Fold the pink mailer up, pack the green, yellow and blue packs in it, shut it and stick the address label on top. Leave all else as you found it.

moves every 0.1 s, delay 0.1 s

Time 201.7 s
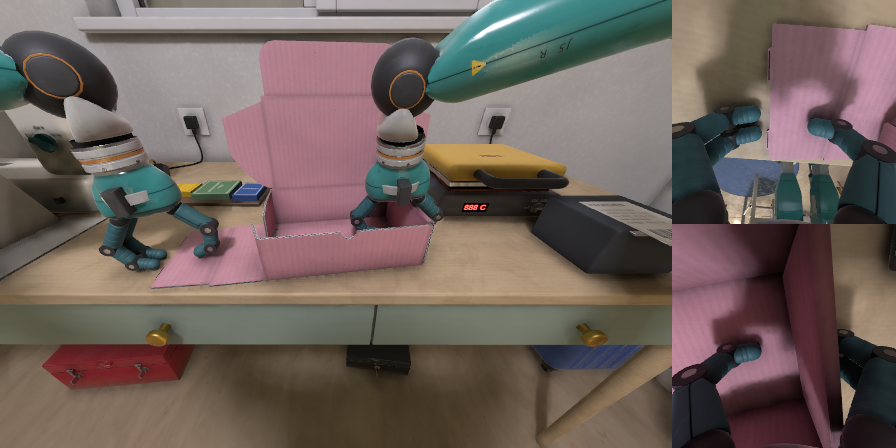C531 R526557333510597521599489501045t500469629i512531631m488531630e586476296 L445559314511599502598488516046t500532630i512470630m488470630e381483267 E500531

L506503503
L507504503
Rm500497500 L507504502
L507504502i500499502
L506504502
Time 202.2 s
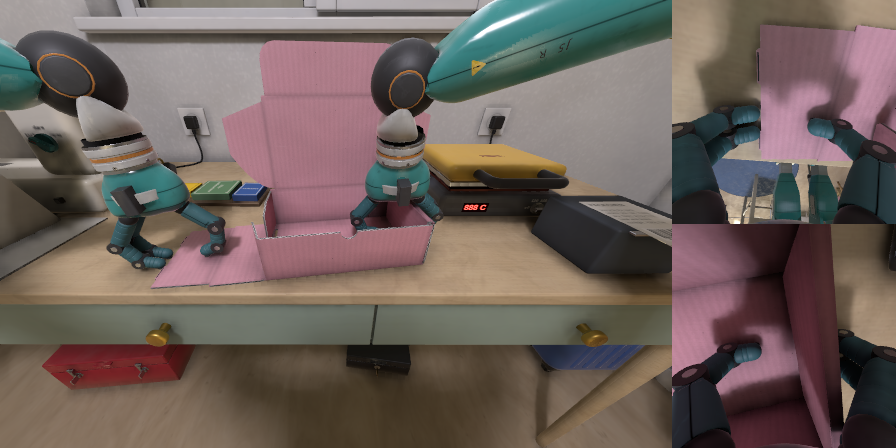C531 R526557333511597521599489501045t500469629i512531631m488531631e586476296 L447558315511599502598489516048t500532630i512469630m488467630e383484269 E500531

L507504502
L507504502i500500501m500503502
L507501501m500505502
Rt500491506 L506497501i500502500m500507501
L505494501i500503500m500508500
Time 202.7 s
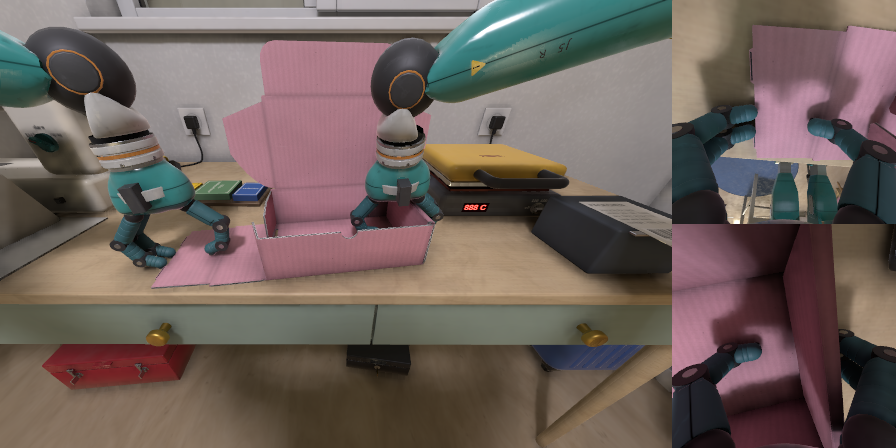C531 R527557333511597521599489501045t500469629i512531631m488531631e586476296 L449557315510599502598489516051t500532630i512466632m488463633e384484270 E500531

Rm500497499 L506490501i500504499m500510499
L508486502i500505499m500512498
L510484502i500506498m500513497
L513483503i500507497m500514496
L516483503m500516495
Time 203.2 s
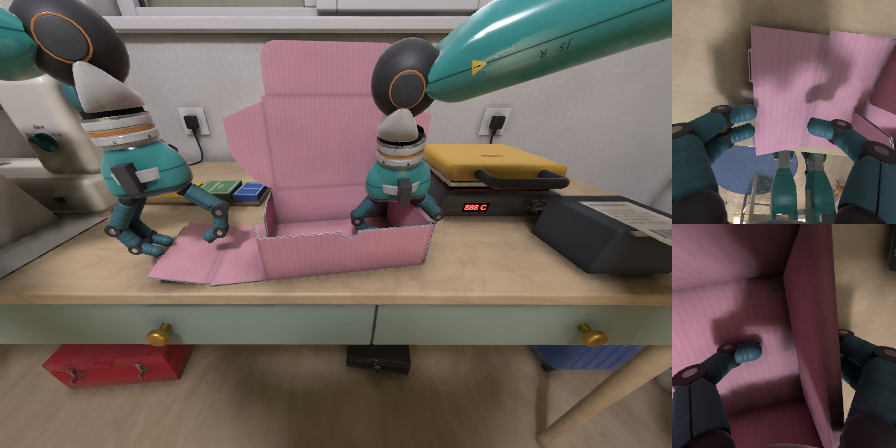C531 R527557333511597521599489501045t500469629i512531631m488531631e586476296 L451550315511599502598489516050t500532630i512470631m488461633e384481271 E500531

L520484504i500500499m500518494
L521486504m500520494
Rm500496499 L517493503i500498501m500522494
Li500498501m500522494
Lm500519497
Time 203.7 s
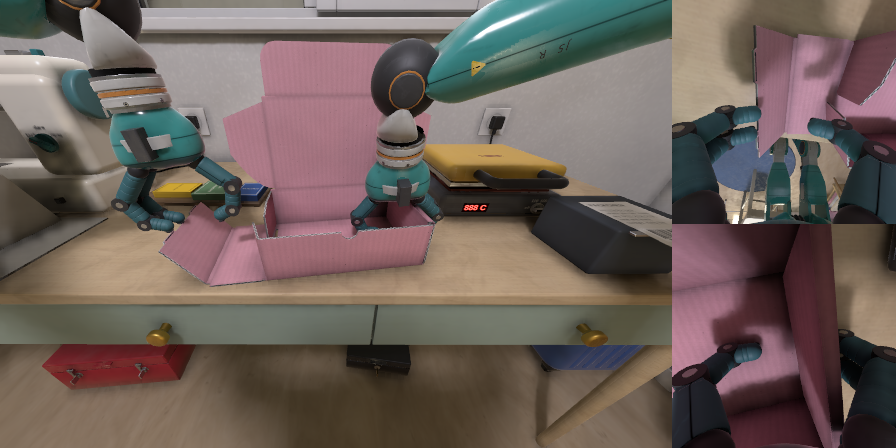C531 R527557333511597521599489501045t500469629i512531631m488531631e586476296 L456543316510599502598490515045t500532630i512470630m488472626e387479274 E500531

hold
Lm500505504
Lm500498507
Rt500491506 L496506501500500499500m500493509
L486508499m500489510
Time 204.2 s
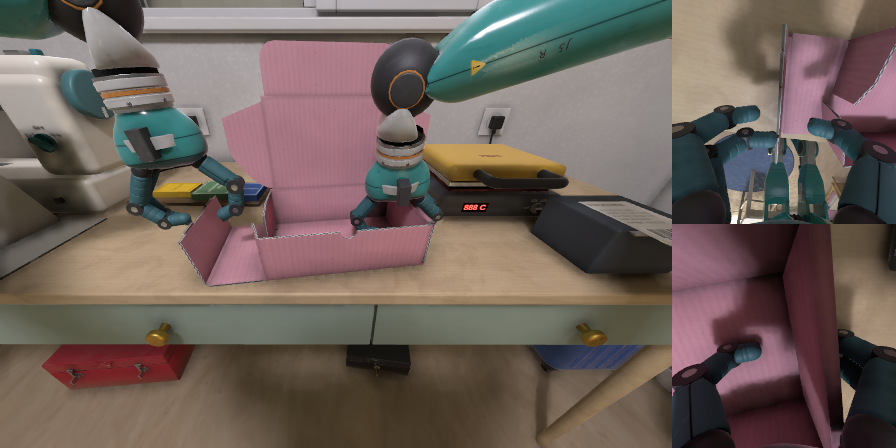C531 R526557333511597521599489501045t500469629i512531631m488531630e586476296 L456544316511599502598488515038t500532630i512469631m488485622e386480274 E500531

L481511498500500498500m500486510
L481514498500500497500m500485509
L485516499501500496500m500489506
L488516500501500496500m500492503
L491516500501500496500m500499499
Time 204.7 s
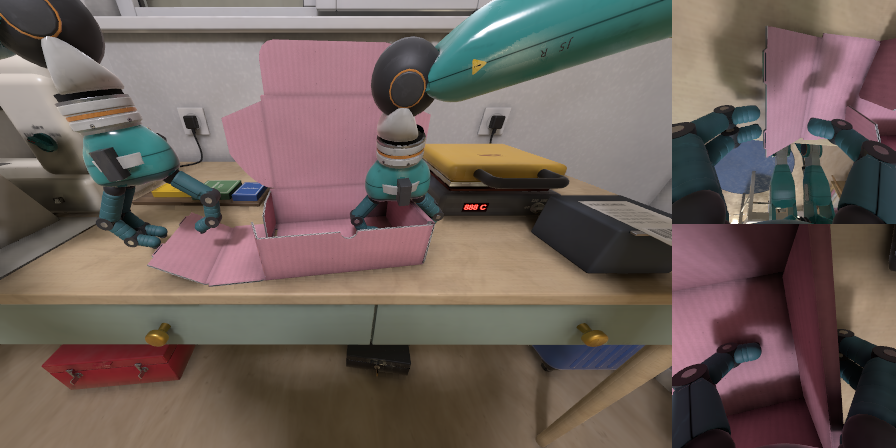C531 R526557333510597521599489501045t500469629i512531631m488531630e586476296 L447550315517599503597483515048t500532630i512469631m488467634e380480266 E500531

L494517500500500497500m500502497
L496516501500500498500
L499515501
L503512501
L509506502
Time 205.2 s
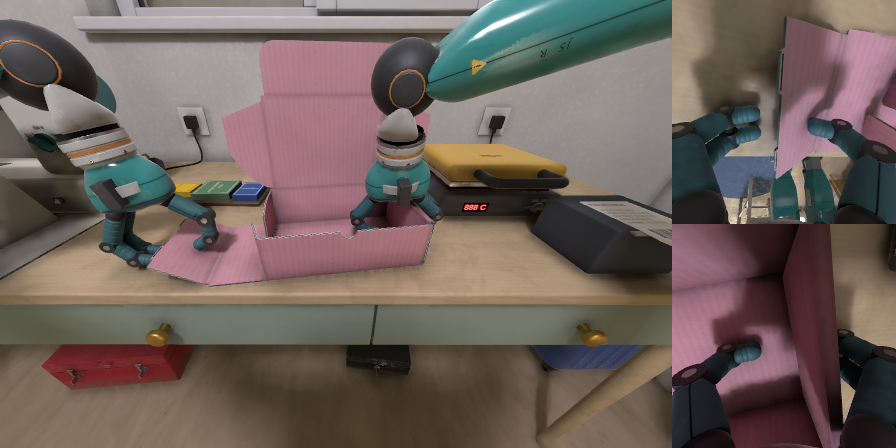C531 R527557333511597521599489501045t500469629i512531631m488531630e586476296 L446557315520598503597480515046t500532630i512469631m488469631e379484264 E500531

L513502503
L514501504
L514501503501500500500
L516500503503500500500
L517498504505499500500
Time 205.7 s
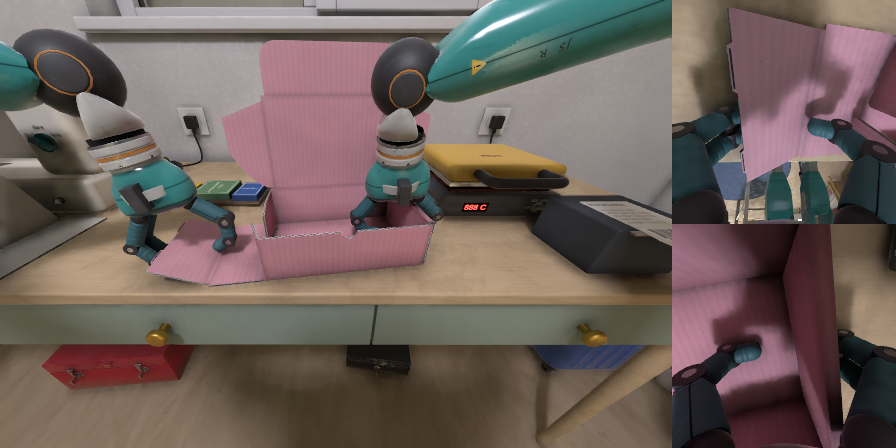C531 R527557333511597521599489501045t500469629i512531631m488531630e586476296 L454557316520598505597479515046t500532630i512469631m488469631e383486268 E500531

L517496504507499500500
Rt500491507 L516493503508499500500
L516492503508499499500
L512494503506500498500
L507498502t500499500i500503499m500503499
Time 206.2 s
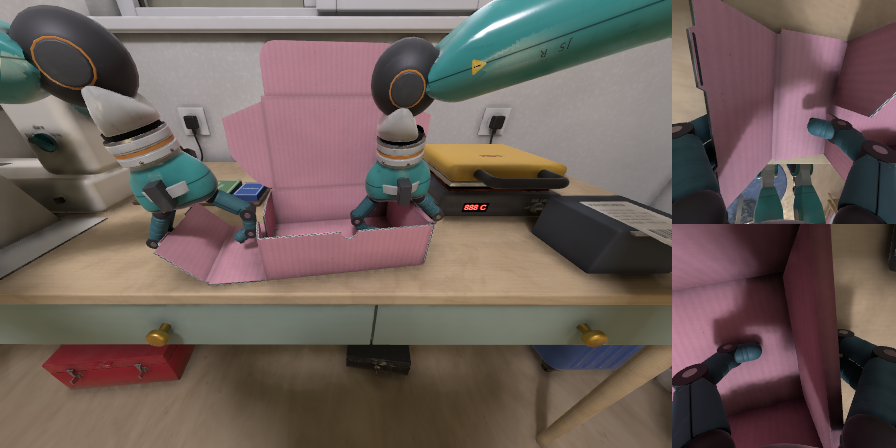C531 R527557333511597521599489501045t500469629i512531631m488531631e586476296 L462553317521596518596477513048t500532630i512467631m488468631e385487270 E500531

Rt500490506 Lt500496500i500505499m500505499
L501501501500500500500t500493499i500507498m500508498
L501501501t500501500i500501500m500501500
Lm500499501
hold
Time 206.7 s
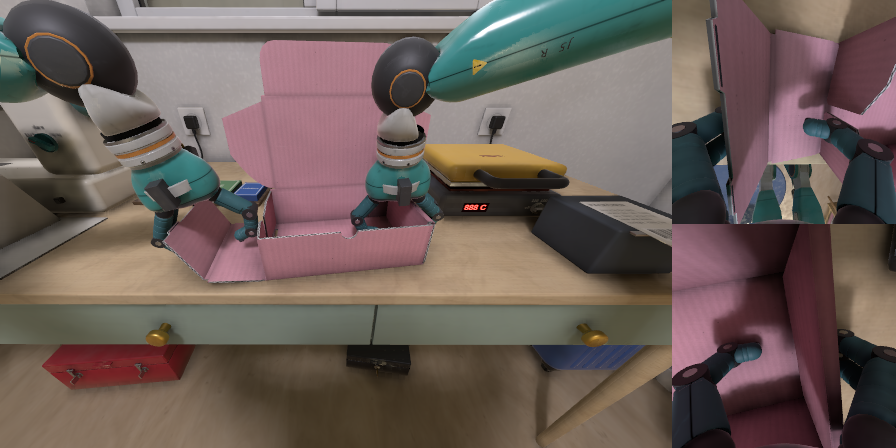C531 R527557333510597521599489501045t500469629i512531631m488531631e586476296 L462553317521596519596476513044t500530629i512469631m488470630e385487269 E500531

Rt500490506 Lm500499500
hold
Rt500489506 L502500502
L506490504504500498500i500502500
L512478506508500496500m500501500
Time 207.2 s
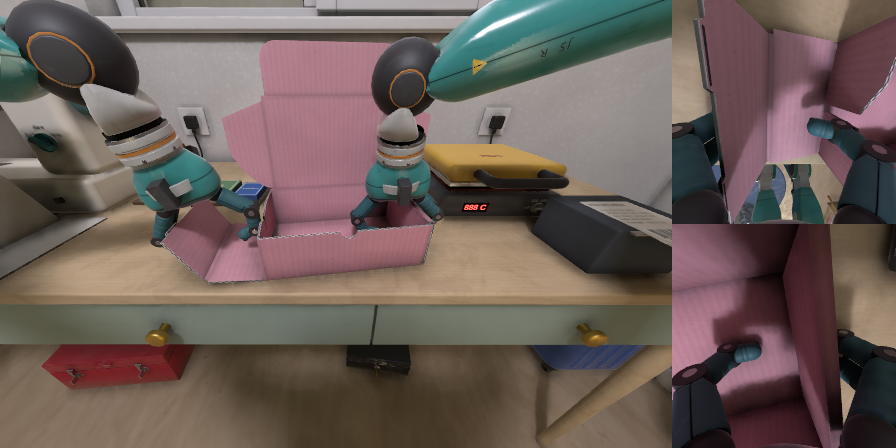C531 R527557333510597521599489501045t500469629i512531631m488531631e586476296 L463552318522595521596475513048t500532630i512467631m488467631e384487269 E500531

L517473508508500495500
L520473509507500495500i500503499m500503500
L523474509506501495500i500503499
L525476509505501494500i500503499m500505500
L526479510503501492500e508498509
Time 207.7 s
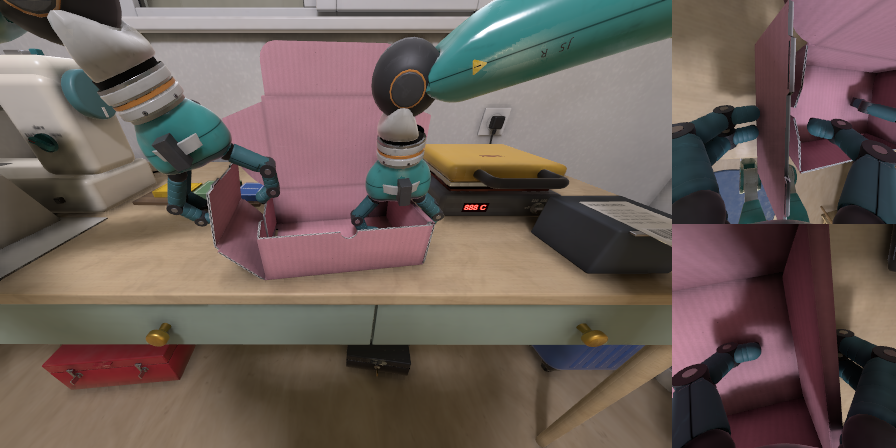C531 R527557333510597521599489501045t500468629i512531631m488531631e586476296 L474537321531589533593465508047t500532630i512470630m488467631e386485272 E500531

L527482510503501490500i500500501m500504499e508499507
L529487509502502488500m500504499e508506505
Rm500497499 L530493507502502487500i500499500e508512504
L527505506502502488500i500499500
L522514505502501490500
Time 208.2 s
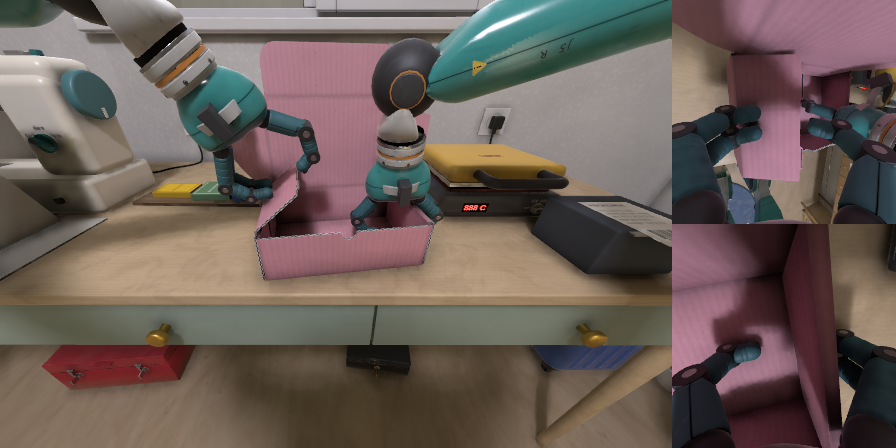C531 R527557333510597521599489501045t500468629i512531631m488531631e586476296 L489531325549580535584446504045t500532630i512470631m488471630e391489275 E500531

Rm500498499 L505513502
L487509499499500501500m500499501
L477508497499499504500
Rm500498500 L475509497499499504500m500493503
L476513497m500492503
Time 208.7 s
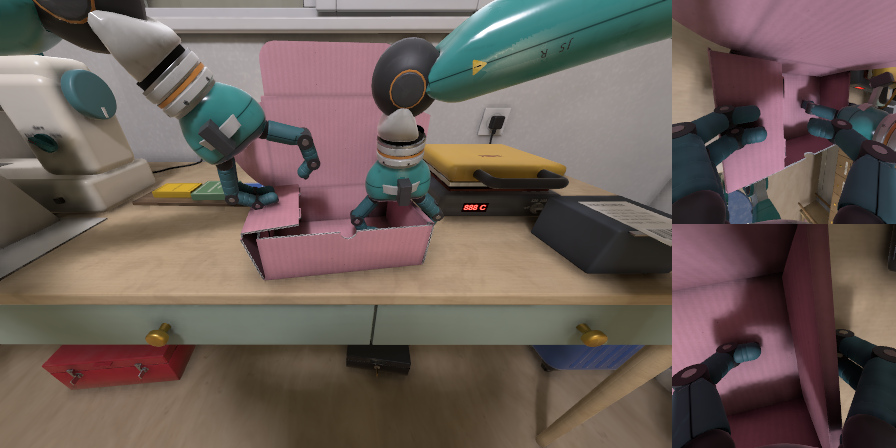C531 R527557333510597521599489501046t500468629i512531631m488531630e586476296 L484534325549580536584447504044t500532630i512469631m488474629e387489272 E500531

L477516497m500493503
L479519498500500497500m500494502
L481521498501500495500
L487518498500500496500m500492504
Lm500490505
